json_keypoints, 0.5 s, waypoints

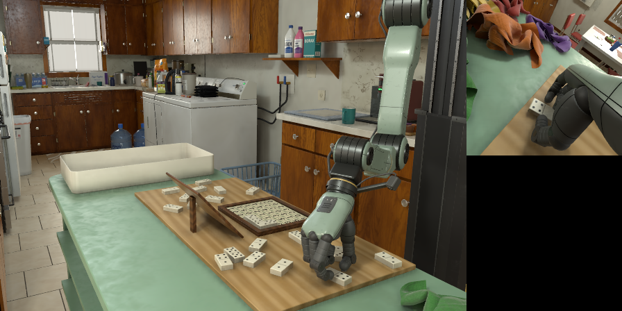R 453 405 20, -9 13 -99, 87 49 -2, 16, tips 22 31 129, 23 81 131, 8 52 89, -14 49 80. Camera 816 1125 446, -20 -95 -22, -98 21 0
{"arm": {"points": [463.4, 389.6, 138.6, 437.0, 395.7, 20.3, 468.5, 413.6, 19.7], "thumb": [22.5, 31.1, 129.0], "index": [23.0, 80.8, 130.7], "middle": [7.9, 52.1, 89.4], "ring": [-13.6, 48.6, 79.7]}}

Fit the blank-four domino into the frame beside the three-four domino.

{"arm": {"points": [463.6, 389.6, 138.7, 441.3, 398.1, 20.3, 464.8, 411.4, 19.9], "thumb": [22.5, 35.2, 128.6], "index": [24.0, 72.8, 130.7], "middle": [7.9, 51.9, 89.2], "ring": [-13.6, 48.6, 79.8]}}
